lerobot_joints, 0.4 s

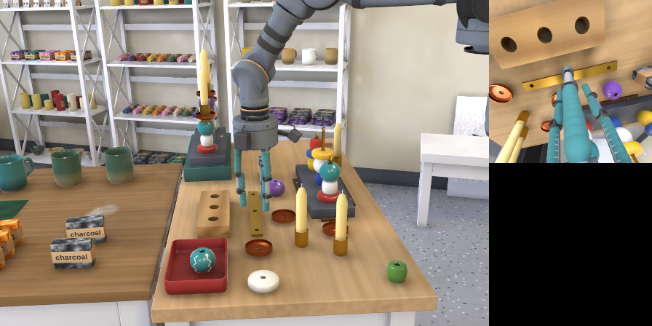R joints -17 -3 76 70 -10 39 -70, 627 198 33, -1 0 -100, 98 -18 -1, 53. Torso joints 873. Base. Camera -155 914 519, 71 -61 -35, -66 -75 -3
{"j1.pos": -17.3, "j2.pos": -2.6, "j3.pos": 76.4, "j4.pos": 70.1, "j5.pos": -10.0, "j6.pos": 39.3, "j7.pos": -69.9, "grip.pos": 41, "t1.pos": 873.1, "forward.pos": 0.0, "left.pos": 0.0, "turn_left.pos": 0.0}

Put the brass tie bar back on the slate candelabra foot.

{"j1.pos": -17.3, "j2.pos": -2.6, "j3.pos": 79.8, "j4.pos": 67.5, "j5.pos": -9.7, "j6.pos": 38.1, "j7.pos": -69.6, "grip.pos": 41, "t1.pos": 873.1, "forward.pos": -0.1, "left.pos": 0.2, "turn_left.pos": 0.0}
